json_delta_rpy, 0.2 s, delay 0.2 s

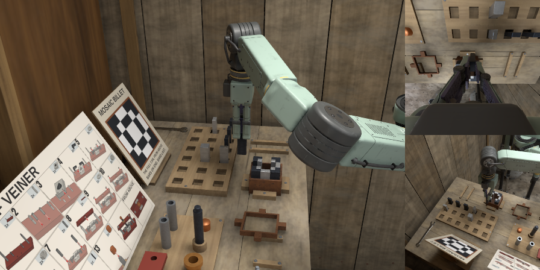R 634 -77 156, 1 0 -100, -1 -100 0, 11. Base. Camera 541 889 675, 18 -86 -48, -98 -18 -4

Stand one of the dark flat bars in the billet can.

{"arm": {"position": {"x": -16.0, "y": 0.6, "z": -3.8}, "grip": 0.00}}
